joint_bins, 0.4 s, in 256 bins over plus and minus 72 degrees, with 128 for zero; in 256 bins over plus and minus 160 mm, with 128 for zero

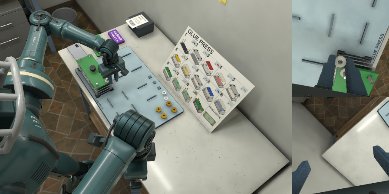R joints 147 22 -115 84 -39 98 -127, 404 -102 437, 0 0 -100, 0 100 0, 110. L joints 51 93 -56 121 -91 85 -31, 331 414 118, 1 0 -100, -87 -50 -1, 19. Torso joints 390. Base. Camera 393 -297 1054, 7 54 -84, 100 -8 4

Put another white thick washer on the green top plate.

128 128 128 128 128 128 128 255 134 154 120 149 137 119 127 30 128 128 128 128
